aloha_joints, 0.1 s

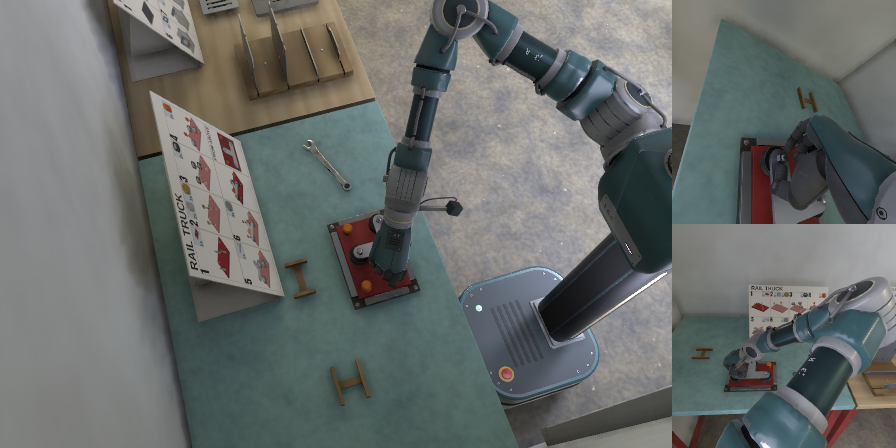R joints 116 44 -146 113 95 -13 -2, 483 -101 50, 1 -1 -100, 50 86 0, 8, tips 18 30 106, 18 64 108, 7 43 74, -10 40 66, -22 39 59. Torso joints 718. Base. Camera 731 291 1245, -12 -40 -91, -96 29 0
[2.022, 0.766, -2.540, 1.978, 1.659, -0.225, -0.031, 0.09, 0.018, 0.030, 0.106, 0.018, 0.064, 0.108, 0.007, 0.043, 0.074, -0.010, 0.040, 0.066, -0.022, 0.039, 0.059, 0.718, 0.000, 0.000, 0.000]

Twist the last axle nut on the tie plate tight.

[1.916, 0.836, -2.388, 1.935, 1.877, -0.352, -0.401, 0.09, 0.018, 0.030, 0.106, 0.018, 0.065, 0.109, 0.007, 0.043, 0.074, -0.010, 0.040, 0.066, -0.021, 0.039, 0.059, 0.718, 0.000, 0.000, 0.000]
